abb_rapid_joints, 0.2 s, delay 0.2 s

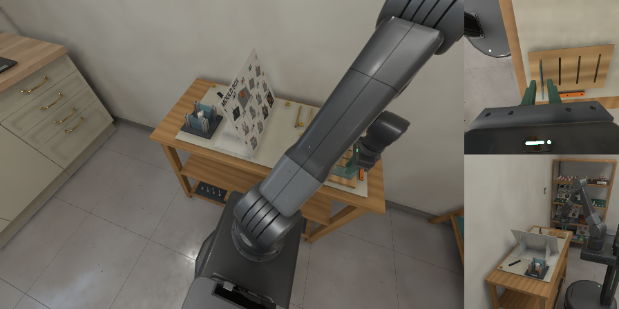R joints 28 41 101 0 37 -118, 404 -259 95, 0 0 -100, 100 0 0, 22. Torso joints 498. Base. Camera -102 24 728, 53 20 -82, 35 -94 0
MoveAbsJ [28.2,41.1,101.4,0.0,37.4,-118.4], vmax, fine, tool0;
g_MoveTo 21.9;
Set_torso [498.3];
Set_base [0.0,0.0,0.0];

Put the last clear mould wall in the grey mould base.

MoveAbsJ [28.2,43.4,101.6,0.0,34.9,-118.3], vmax, fine, tool0;
